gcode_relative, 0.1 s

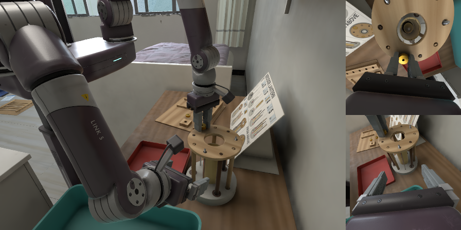R 507 -109 226, 5 82 -57, 100 -7 -1, 94. L 457 108 225, 0 0 -100, -45 -89 0, 27. Base. Camera 666 -402 598, -46 72 -52, 86 51 -4

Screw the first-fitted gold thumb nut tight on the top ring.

T2 G91 G1 X0.0 Y0.0 Z0.0 A0.0 B0.0 C0.0 S0.3
